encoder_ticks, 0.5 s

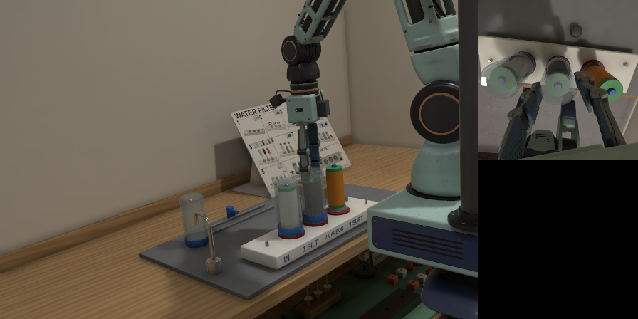R joints -13 8 -20 129 4 43 -31, 376 -31 1033, 0 0 -100, 37 -93 0, 57. Torso joints 418. Base. Camera -392 891 1353, 72 -66 -22, -69 -72 -11
1895,2142,1824,3515,2093,2542,1701,57,418,0,0,2048

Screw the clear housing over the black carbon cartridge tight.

1831,2147,1754,3515,2111,2543,2401,53,418,0,0,2048
